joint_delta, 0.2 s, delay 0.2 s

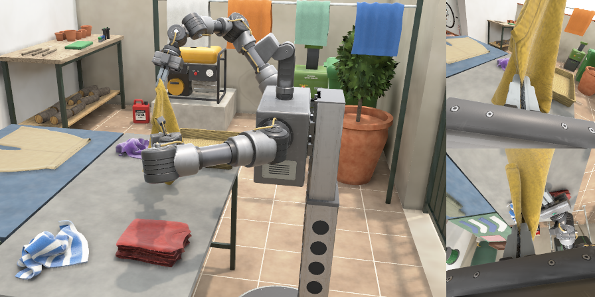R joints 142 24 -112 94 -45 40 -83, 538 -57 466, 22 51 -83, -97 11 -19, 3. L joints 93 43 -108 128 8 -20 84, 512 13 283, 43 -89 -14, -90 -43 -1, 4. Torso joints 687. Base. Camera -21 1690 923, 16 -92 -37, -98 -18 1

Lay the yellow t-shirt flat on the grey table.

R498499500499501498501497 L487494502495512499485516 B500500500
